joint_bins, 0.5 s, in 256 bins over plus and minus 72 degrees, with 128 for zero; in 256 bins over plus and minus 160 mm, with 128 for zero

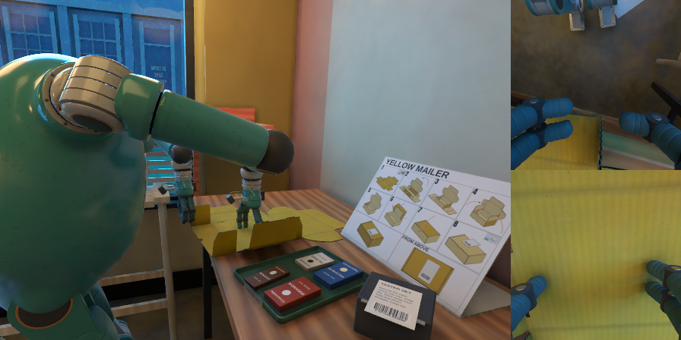R joints 76 35 -77 88 73 -78 -13, 459 -61 18, 0 1 -100, 13 99 1, 100, tips 0 -59 145, 12 58 146, -12 58 146. L joints 68 53 -81 127 64 -73 -8, 302 106 26, -2 -13 -99, 14 98 -13, 40, tips 0 29 130, 12 -28 131, -12 -28 131. Torso joints 473. Base. Camera -39 -792 401, 56 80 -20, 82 -57 3

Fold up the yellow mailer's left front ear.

128 128 128 128 128 128 128 199 128 128 128 128 128 128 128 128 128 131 122 130 124 130 127 129 83 128 128 128 128 128 128 128 128 128 128 128 128 128
